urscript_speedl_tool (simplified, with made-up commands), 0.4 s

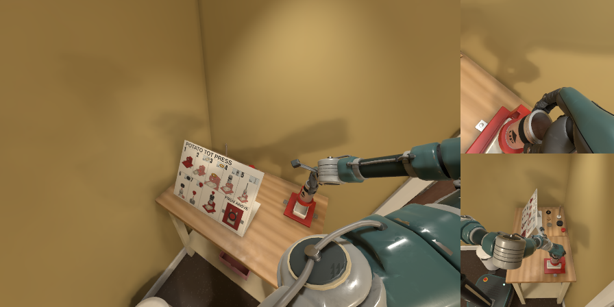R 341 545 434, 1 100 0, 49 0 87, 42, tips 13 16 124, 23 73 125, 7 73 125, -10 43 56, -22 42 51. Base. Camera 714, 0 64 77, 100 0 0

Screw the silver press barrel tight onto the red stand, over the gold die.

speedl(in_tool([-0.001, 0.005, 0.001, 0.00, -0.04, 1.97]), a=5)
rq_move(182)
set_thumb([0.000, 0.000, 0.000])
set_index([0.000, 0.003, 0.002])
set_middle([0.000, 0.000, 0.000])
set_ring([0.000, 0.000, 0.000])
set_little([0.000, 0.000, 0.000])
set_base([0.000, 0.000, 0.000])
